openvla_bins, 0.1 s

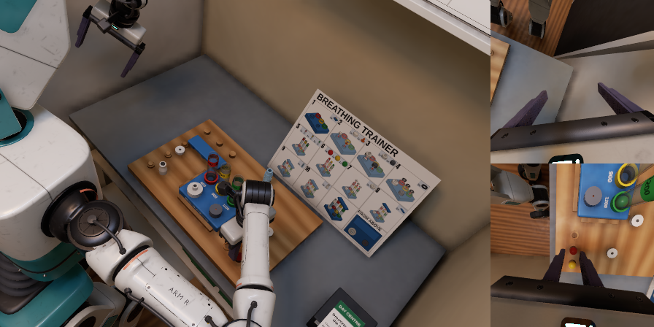R -13 222 988, -14 61 78, 77 -43 47, 36. L -400 -297 1078, -55 39 74, -79 -52 -32, 128. Base. Camera 993, 14 -60 -78

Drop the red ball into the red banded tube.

128 128 128 128 128 128 73 128 128 128 128 128 128 255 128 128 128
